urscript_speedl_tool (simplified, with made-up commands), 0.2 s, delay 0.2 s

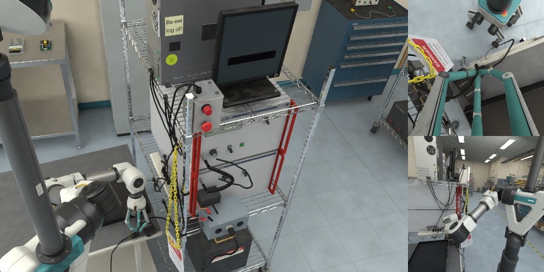R -203 1555 1054, 4 98 -19, -87 13 47, 0, tips 0 -3 198, 6 7 199, -1 5 197. Base. Camera 1608, 4 67 74, 100 -6 0

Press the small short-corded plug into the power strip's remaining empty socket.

speedl(in_tool([0.001, -0.002, -0.046, 0.04, 0.00, 0.68]), a=5)
rq_move(149)
set_thumb([0.000, 0.000, 0.000])
set_index([0.000, 0.000, 0.000])
set_middle([0.000, 0.000, 0.000])
set_base([0.000, 0.000, 0.00])
